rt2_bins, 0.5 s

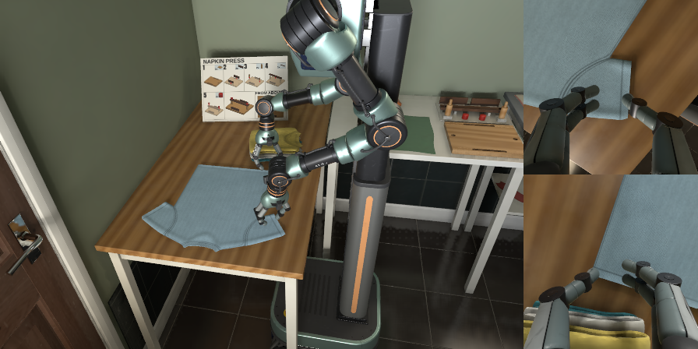R 266 -137 829, -3 24 -97, 92 38 7, 32, tips 0 -25 146, 12 24 147, -12 24 147. L 195 157 830, 19 -19 -96, -85 -52 -7, 31, tips 0 25 145, 12 -24 146, -12 -24 146. Base. Camera -28 1102 1740, 20 -77 -60, -98 -21 -5

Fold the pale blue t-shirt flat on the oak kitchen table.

0 128 128 120 128 128 128 190 128 128 128 128 128 128 128 128 128 128 128 120 128 128 128 191 128 128 128 128 128 128 128 128 128 128 128 128
